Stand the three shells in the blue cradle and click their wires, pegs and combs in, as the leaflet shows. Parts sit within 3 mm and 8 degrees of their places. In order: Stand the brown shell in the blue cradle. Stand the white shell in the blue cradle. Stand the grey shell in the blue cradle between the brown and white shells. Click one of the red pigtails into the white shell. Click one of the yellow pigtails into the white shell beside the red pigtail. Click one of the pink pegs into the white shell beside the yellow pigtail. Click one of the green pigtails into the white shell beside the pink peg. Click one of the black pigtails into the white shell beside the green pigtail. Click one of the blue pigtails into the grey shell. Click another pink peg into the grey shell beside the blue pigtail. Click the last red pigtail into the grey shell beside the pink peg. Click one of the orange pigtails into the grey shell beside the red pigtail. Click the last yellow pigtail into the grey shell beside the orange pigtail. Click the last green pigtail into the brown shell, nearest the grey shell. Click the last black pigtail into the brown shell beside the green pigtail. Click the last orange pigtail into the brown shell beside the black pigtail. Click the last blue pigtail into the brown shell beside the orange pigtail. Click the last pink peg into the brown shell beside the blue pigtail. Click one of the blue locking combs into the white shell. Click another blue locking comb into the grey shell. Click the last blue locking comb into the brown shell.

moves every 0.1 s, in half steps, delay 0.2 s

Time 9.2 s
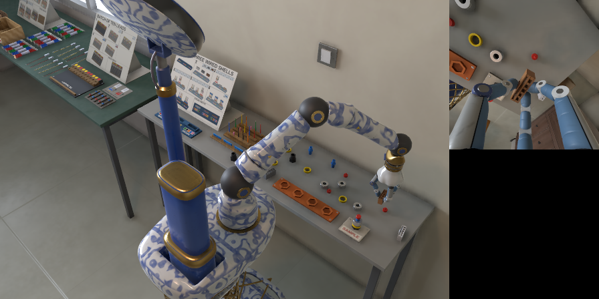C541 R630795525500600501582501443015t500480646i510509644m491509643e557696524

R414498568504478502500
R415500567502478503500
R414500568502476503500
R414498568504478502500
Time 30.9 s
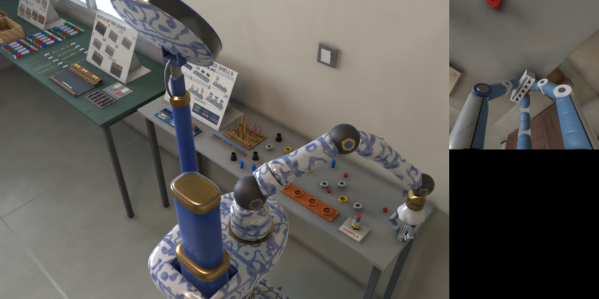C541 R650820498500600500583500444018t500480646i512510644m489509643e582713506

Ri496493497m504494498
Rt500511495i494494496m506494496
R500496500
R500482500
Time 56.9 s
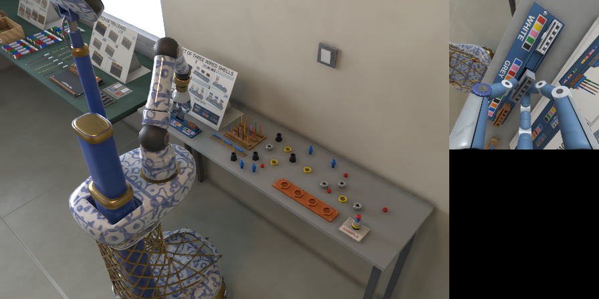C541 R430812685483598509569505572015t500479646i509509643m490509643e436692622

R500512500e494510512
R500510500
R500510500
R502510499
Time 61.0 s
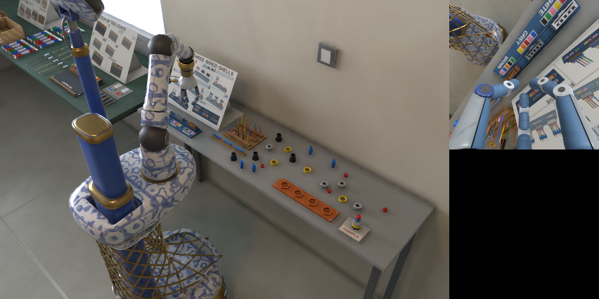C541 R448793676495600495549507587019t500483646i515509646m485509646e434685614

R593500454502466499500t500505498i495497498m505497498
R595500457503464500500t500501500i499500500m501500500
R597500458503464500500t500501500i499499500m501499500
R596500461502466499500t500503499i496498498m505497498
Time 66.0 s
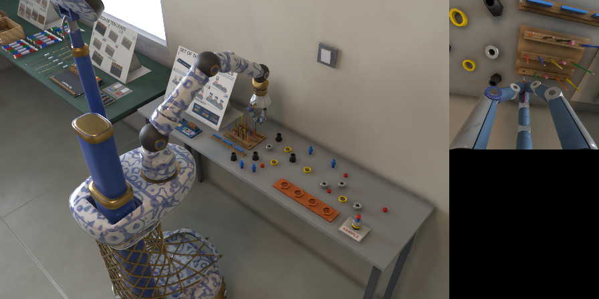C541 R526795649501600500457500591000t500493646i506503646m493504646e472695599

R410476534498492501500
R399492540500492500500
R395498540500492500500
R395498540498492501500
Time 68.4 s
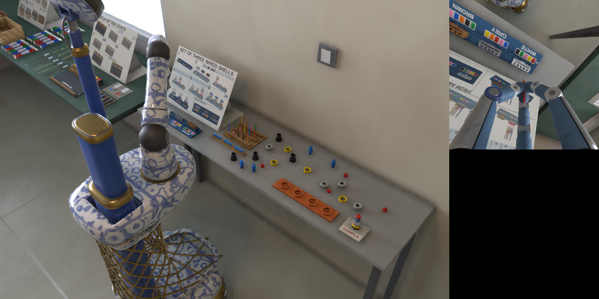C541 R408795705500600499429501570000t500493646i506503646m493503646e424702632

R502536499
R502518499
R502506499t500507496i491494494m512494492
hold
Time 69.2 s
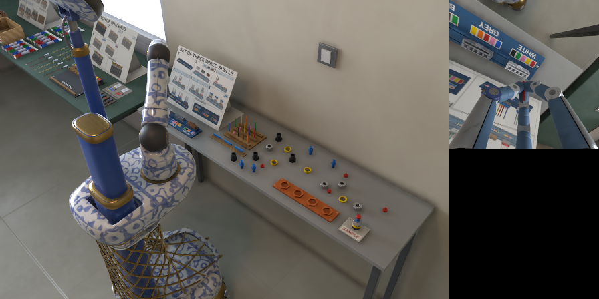C541 R408803705500600500429500571000t500493646i506503646m494503646e424705634

R497508500502500499500
R502508503m510494493
R502508503
R501506502
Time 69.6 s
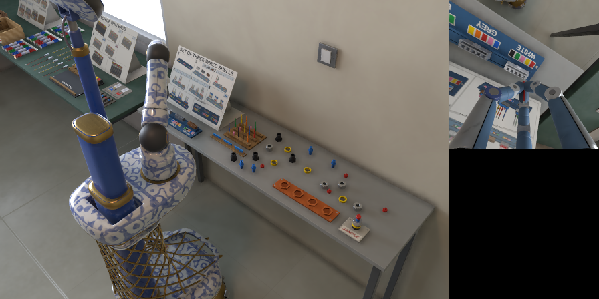C541 R408805705501600501429500571000t500493646i506503646m494503646e424705634

R500504500
hold
hold
hold
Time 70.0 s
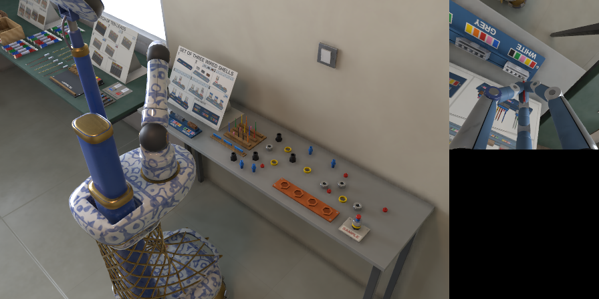C541 R408806706501600501429500571000t500493646i506503646m494503646e424706635

R500508497
R500516497
R499518498
R500516500
R500516500
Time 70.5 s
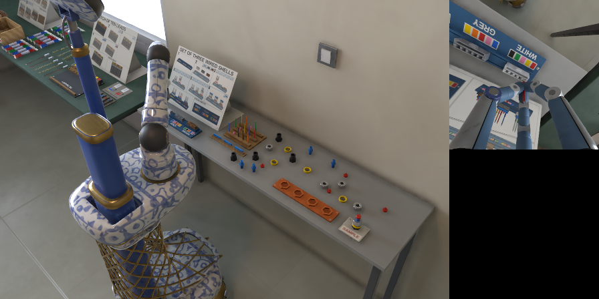C541 R408808705501600501429500571000t500493646i506503646m494503646e424707635

R502516499
hold
hold
hold
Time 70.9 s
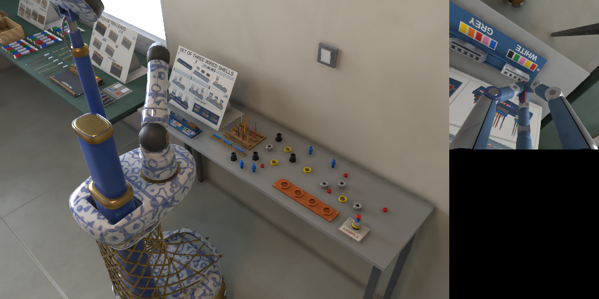C541 R408810705501600501429499571000t500493646i506503646m493503645e424707636

R500510500t500504498i495497497m505497497
R500508500t500499500i499500500m501500500
Ri501500500m499500500
Rt500498500i501501500m499501500
Rt500498500i502501500m498501500
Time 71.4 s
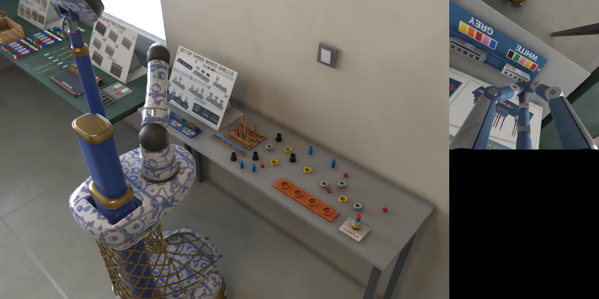C541 R408810705501600501429499571000t500491646i507503646m493503646e424707636

Rt500497500i503502500m498502500
R499502498t500497500i503502500m497502500
hold
R500498500i502502500
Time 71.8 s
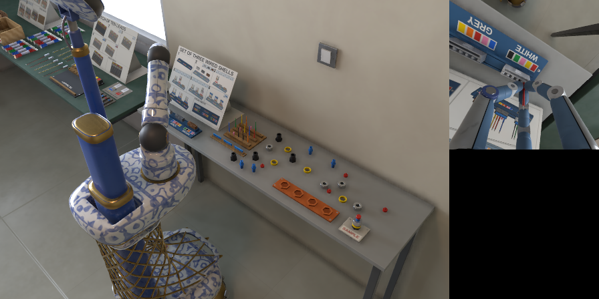C541 R408811705501600501429500571006t500488646i509505646m490505645e424708636

Rt500499501i502501501m499501501
R500496500i502501501m499501501
R500482500t500499501
R502462499t500499500
R502440499
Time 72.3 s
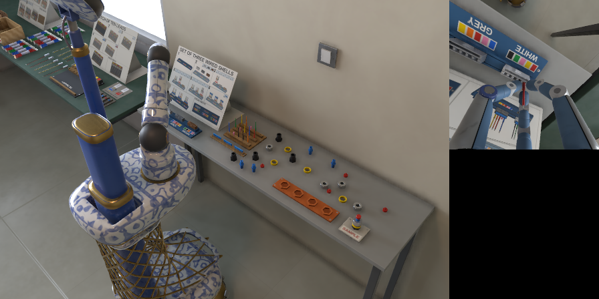C541 R408810705501600501429500571011t500486647i512506647m488507646e424707635

R506426495
R530434480500504500500
R556456465498510501500
R578478450498514501500
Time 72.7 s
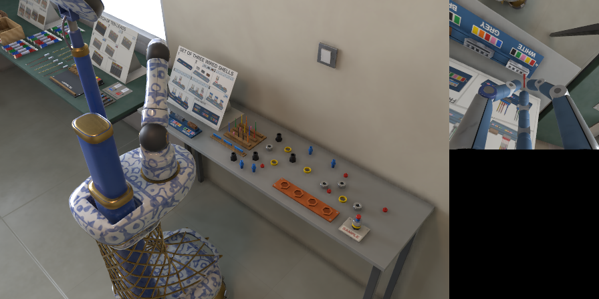C541 R408799705501600501429499571012t500486647i512507647m488507646e424702632

R589494445497514500500
R593498441497514500500
R593498441500514500500
R592500439500514500500
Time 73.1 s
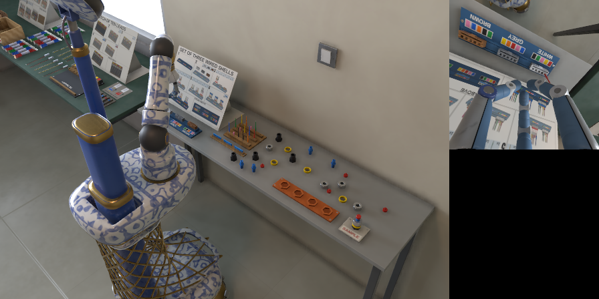C541 R426793694500600501437500577012t500486647i512507647m488507646e433691621

R592500439497514500500
R593500441497516500500
R592498442498516501500
R593498441500514500500
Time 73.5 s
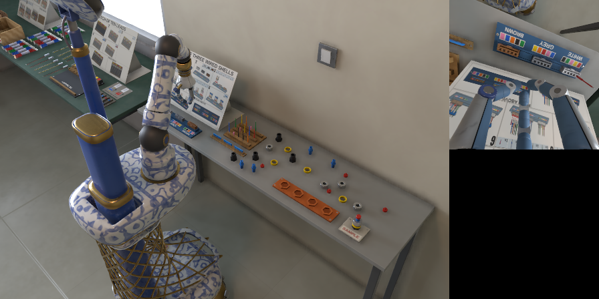C541 R446793681500600501445499584012t500486647i512507647m488507646e440685612

R593500444499514498500
R594500445497514500500
R595500450497514500500
R599500452500514500500
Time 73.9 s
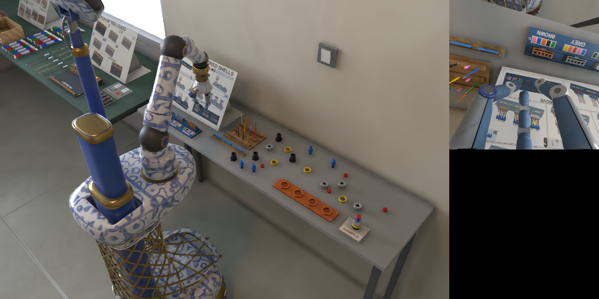C541 R467793668500600501455499589012t500486647i512507647m488507646e447683605

R600500456500514500500
R604500461499514498500
R603500464499514498500
R596504467500512500500
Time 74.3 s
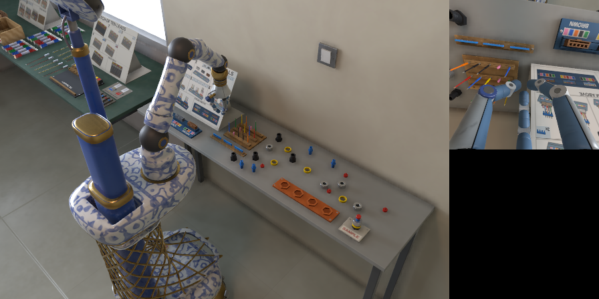C541 R485793660499600501464499593012t500486647i512507647m488507646e453684601

R584512471500512500500
R554522481
R524528492
R504518499
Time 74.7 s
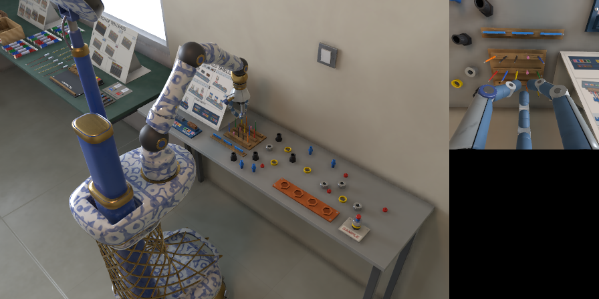C541 R506794652499600500473500596012t500486647i512507647m488507646e462688600

R500506500
hold
hold
hold
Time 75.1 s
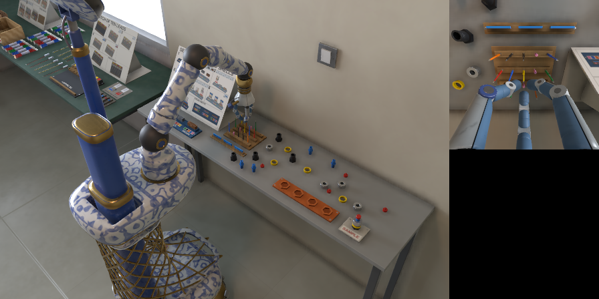C541 R509798651500600500473500596012t500486647i512507647m488507646e465690601

R500514500
R499530498
R499546498
R499556498
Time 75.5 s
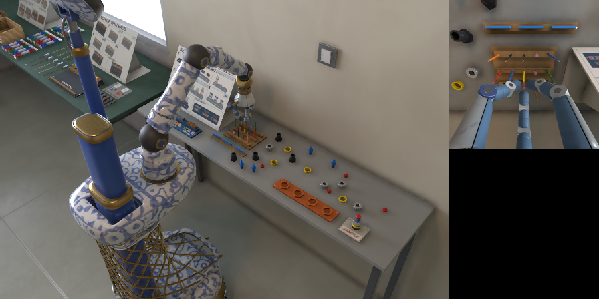C541 R509801651500600500473500596012t500486647i512507647m488507646e466691602

R500550500
R500534500
R499516498
R500504500
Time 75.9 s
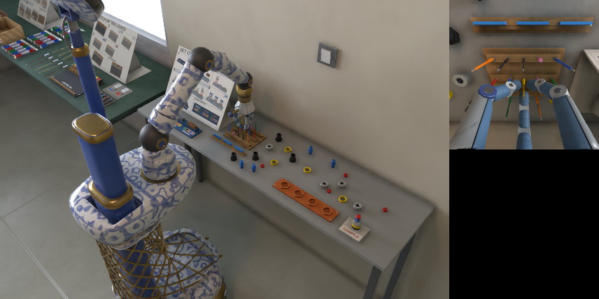C541 R509812651500600500474500596012t500486647i512507647m488507646e469696605

hold
Rt500503500i497499500m502499500
Rt500505500i495498500m504498500
Rt500505500
Rt500505500i495497500m504498500
Rt500505500i495497500m504498500
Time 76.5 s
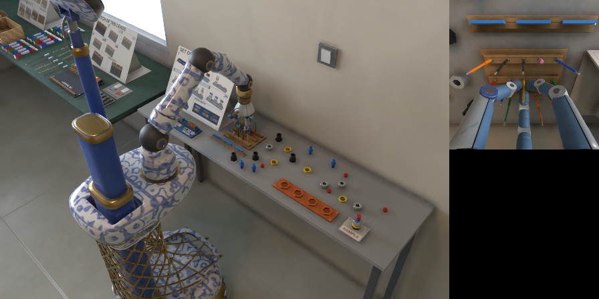C541 R509812651500600500474500596007t500489647i510506647m490506647e469696605

Rt500505500m504498500
Rt500502498i497498497m503498498
Rt500505496i492496494m507496495
Rt500508495i489493492m511493492
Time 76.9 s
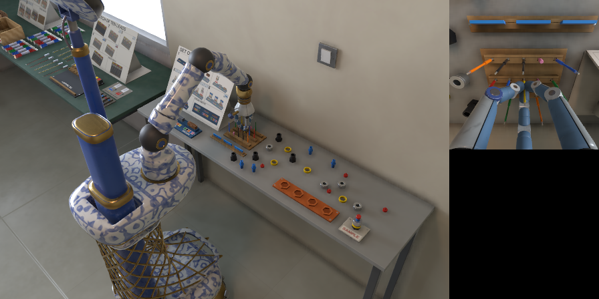C541 R509812651500600500474500596000t500493648i507504648m492505648e469696605

Rm511494493
Rt500508496
Ri489495494
hold
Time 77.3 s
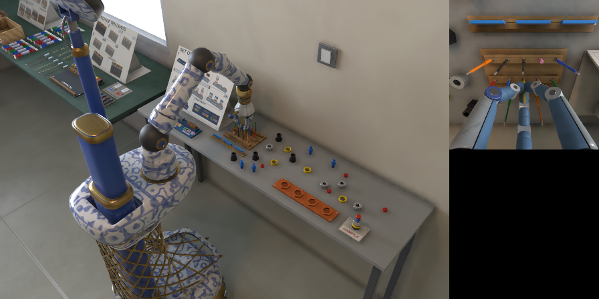C541 R509812651500600500474500596000t500493646i506503646m493504646e469696605

hold
R500482500
R500462500
R500438500
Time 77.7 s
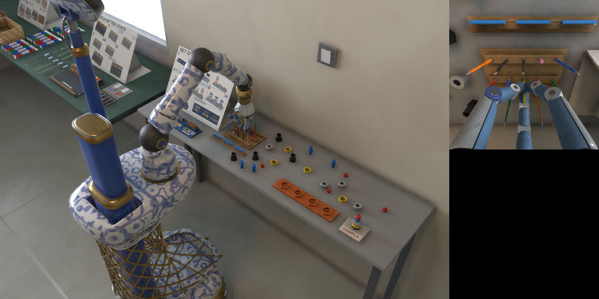C541 R509812651500600500474500596000t500493646i506503646m493504646e469696605

R497420500
R482414509500498500500
R460422520498496501500
R434450536498490501500
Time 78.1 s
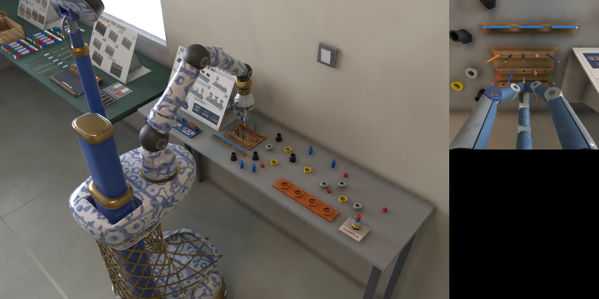C541 R508795652500600501473499596000t500493646i506503646m493504646e463688600

R411478545500486500500
R402496550500484500500
R399500552498484501500
R402500553498486501500
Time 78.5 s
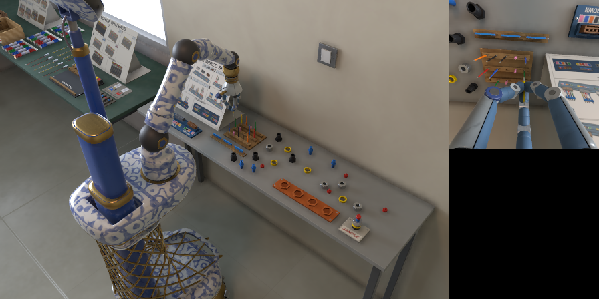C541 R490788661500600500464500593000t500493646i506503646m493504646e454684601

R402500553500484500500
R401500551500484500500
R402500550501486502500
R399500552501484502500
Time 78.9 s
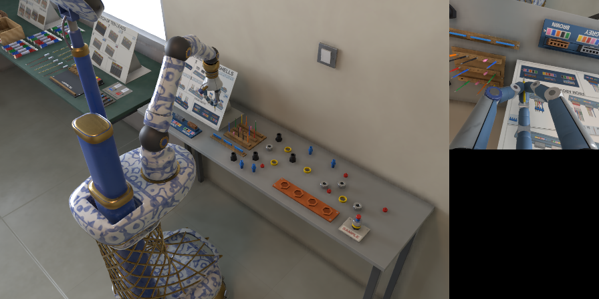C541 R469788672501600499454501589000t500493646i506503646m493504646e447684606

R402500553501484502500
R403498552500484500500
R401498551500486500500e461516535
R401500551501486502500e461518538
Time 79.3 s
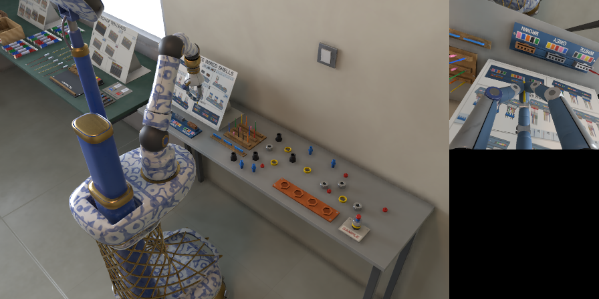C541 R450788682500600500445500584000t500493646i506503646m493504646e442685611

R401500551501484502500
R403500552501484502500
R405504550500486500500
R417522543502488499500
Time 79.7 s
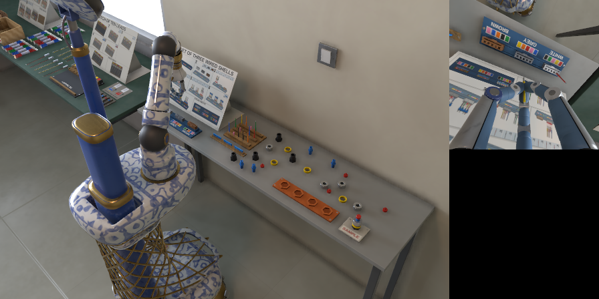C541 R425788694500600499435500576000t500493646i506503646m493504646e432691621

R439540532503490500500
R466552518
R485558509501498502500
R492550506
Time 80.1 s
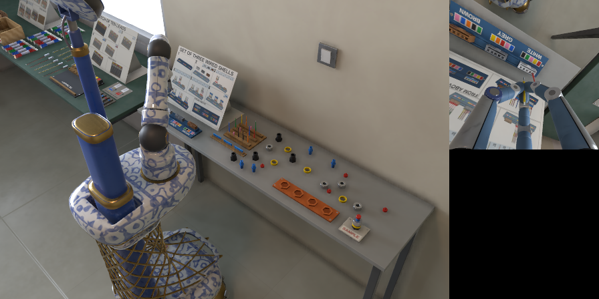C541 R412796702500600499430501571000t500493646i506503646m493504646e426699630

R495536506
R496518505
hold
hold
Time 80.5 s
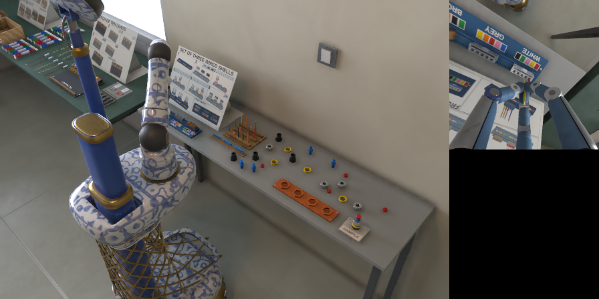C541 R410804703500600500429500571000t500493646i506503646m493504646e426703633

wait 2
R499500498
R496502498
R496504501498500501500
R500508503
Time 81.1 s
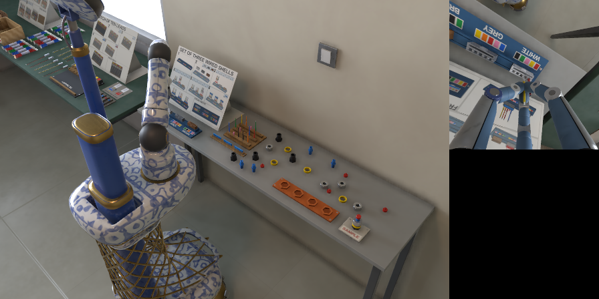C541 R410804703500600500429500571000t500493646i506503646m493504646e425703633

R501508502
R500506500
R500504500
hold
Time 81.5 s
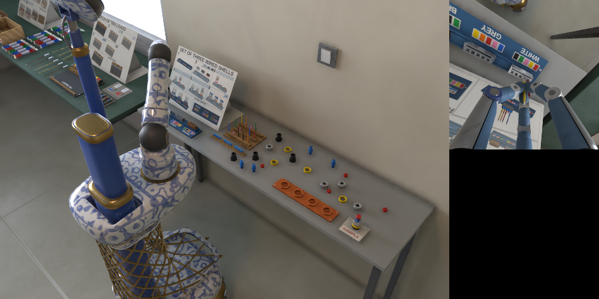C541 R410806703499600499429500571000t500493646i506503646m493504646e425704634

hold
hold
R500508500i490496494m511493493
R500518500
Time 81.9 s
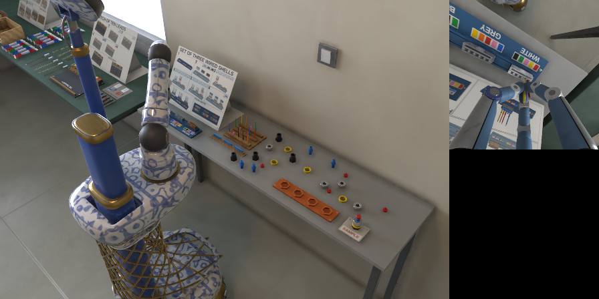C541 R410806703499600499429500571000t500493646i506503646m493504646e426705634

R500520500
R500516500
R502514499
R502516499
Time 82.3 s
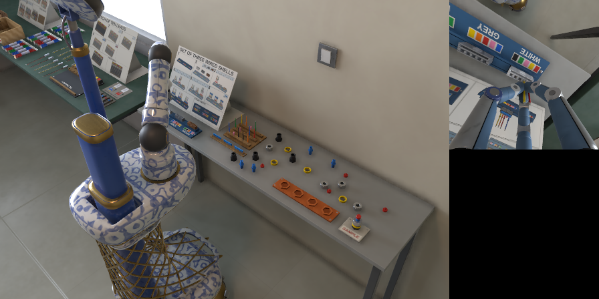C541 R410809703499600499429500571000t500493646i505504646m493504646e425706635

R502516499499500498500
hold
hold
R500510500t500504498i495498498m506497497
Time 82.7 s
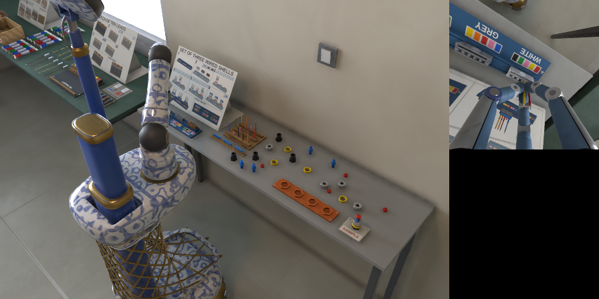C541 R410810703500600500429500571000t500493646i505504646m493503646e425707635

R500508500t500500501i500500501m501500500
Rt500499500i501500500m499500500
Rt500498500i501501500m499501500
Rt500498499i502501499m498501499
R499506498t500497500i503502500m497501500
Rt500495500i505503500m496503500
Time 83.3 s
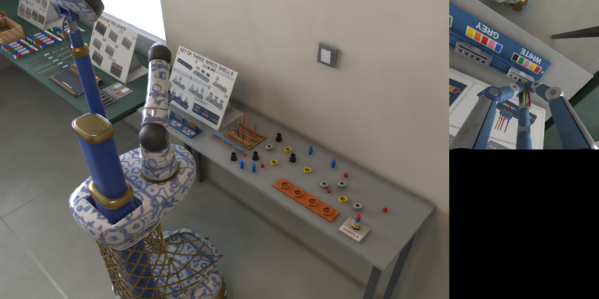C541 R410810704500600499429501571001t500492646i507504646m492504646e425707635

Rt500495500i505503500m496503501
Rt500497500i503502500m498502500
Rm500501500
R502496499t500498500i502501500m499501500
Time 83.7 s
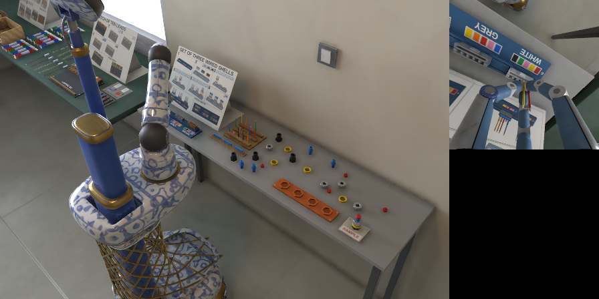C541 R410811703500600499429501571012t500486646i512507646m487507646e425707635

R502482499i502501501
R500464500
R500440500
R506426498500502500500
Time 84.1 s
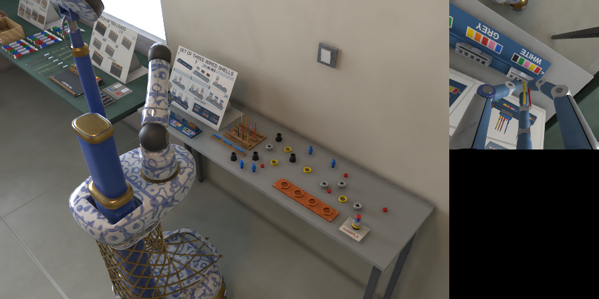C541 R410809703500600499429501571015t500484646i513508646m487508646e425706635

R529434482500506500500
R556454465500510500500
R577478449500512500500
R587492443500514500500
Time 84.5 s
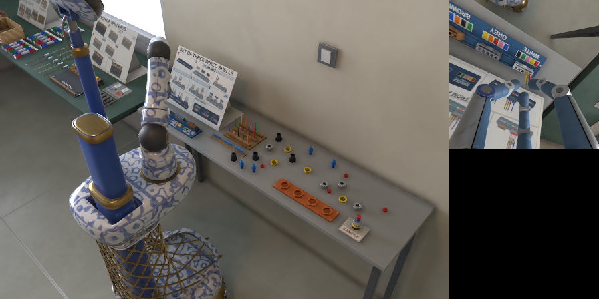C541 R414795701500600500431500573017t500484646i514508647m486508646e428696627

R593498441498516501500
R592500442497516500500
R590500440497516500500
R590500440500516500500
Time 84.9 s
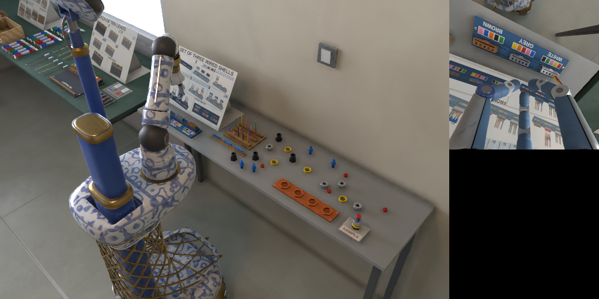C541 R433793689500600500440500580017t500484646i514508647m486508646e436688617

R590500440500516500500
R593498441499516498500
R592498442497516500500
R589500442497516500500
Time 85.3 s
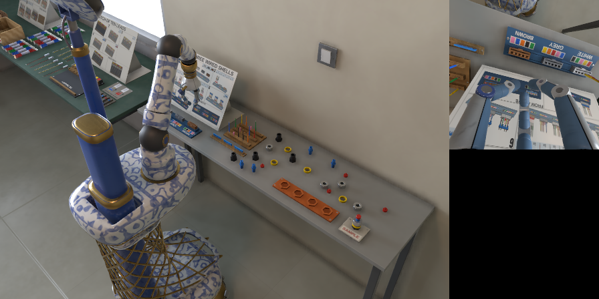C541 R453793676500600500450499587017t500484646i514508647m486508646e443684609

R590500443500516500500
R593500441500516500500
R593500441499516498500
R589500442499516498500
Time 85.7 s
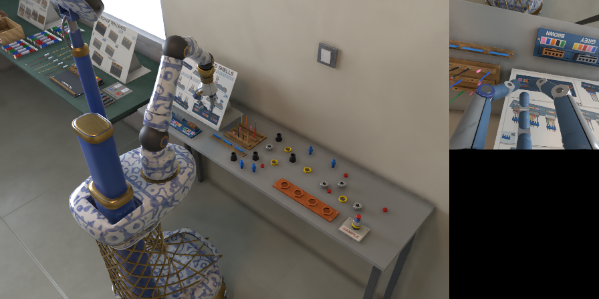C541 R470793665500600500459500591017t500484646i514508647m486508646e447682604

R584506445500516500500
R575512453500512500500
R548522471499508498500
R520528487
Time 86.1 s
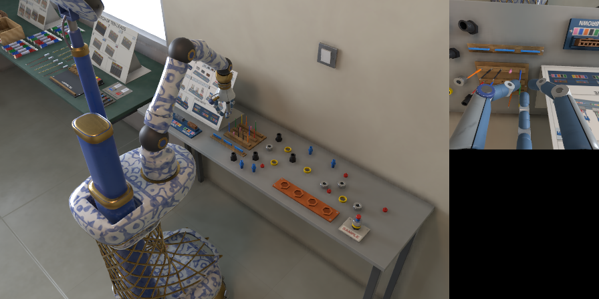C541 R492794651499600500472499596017t500484646i514508647m486508646e455683598

R503520498
hold
hold
hold
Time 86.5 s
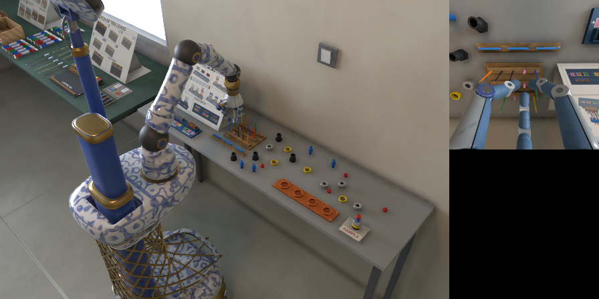C541 R496799649500600500474500597017t500484646i514508647m486508646e458684599

hold
R499510498
R499524498
R499538498
R499548498
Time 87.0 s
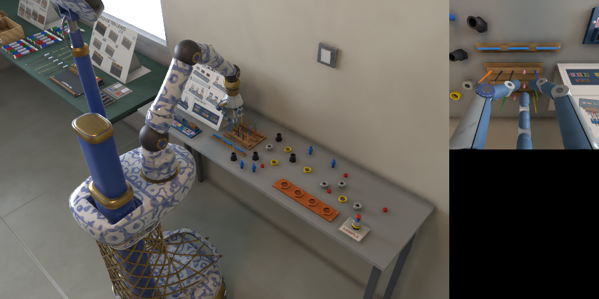C541 R496799648500600500474500597017t500484646i514508647m486508646e458685599

R500552500
R500552500
R500540500
R500526500
